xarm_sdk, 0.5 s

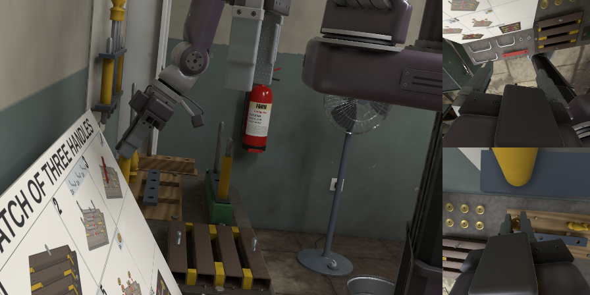R 477 77 124, 41 29 -86, 59 -81 1, 20. L 165 409 336, 1 0 -100, 0 -100 0, 94. Camera 33 987 386, 25 -94 -23, -95 -29 13
right.set_servo_cartesian([477.1, 76.6, 124.4, 179.4, -30.4, 36.3])
right.set_gripper_position(180)
left.set_servo_cartesian([165.0, 409.4, 336.1, -179.8, -0.5, 0.0])
left.set_gripper_position(850)

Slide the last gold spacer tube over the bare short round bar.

right.set_servo_cartesian([435.6, -8.4, 192.1, 178.4, -29.8, 27.6])
right.set_gripper_position(0)
left.set_servo_cartesian([165.0, 409.2, 336.3, -179.8, -0.5, 0.0])
